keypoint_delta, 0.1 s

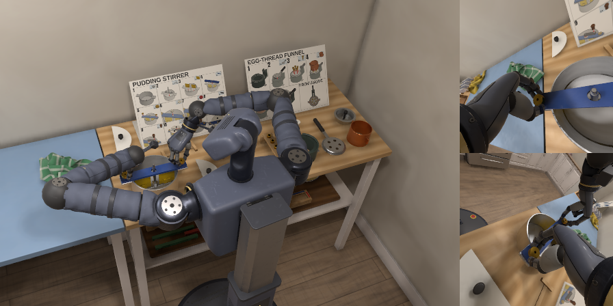R -112 1402 1291, 1 100 1, -70 1 -72, 20, tips 16 29 124, 24 64 125, 7 65 125, -10 41 58, -21 40 53. L -323 1402 1206, 0 100 -1, 70 0 -71, 20, tips 16 -28 124, 24 -63 125, 6 -63 125, -10 -40 60, -21 -40 54. Base. Camera 1520, 4 72 69, 100 -6 0

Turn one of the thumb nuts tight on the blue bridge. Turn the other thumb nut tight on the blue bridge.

R501499502493501481504500515t501511497i498492498m500493498r500500498l500501498 L499499499485500508519500496t499488497i499507498m500506497r500499497l500500498 B500500500
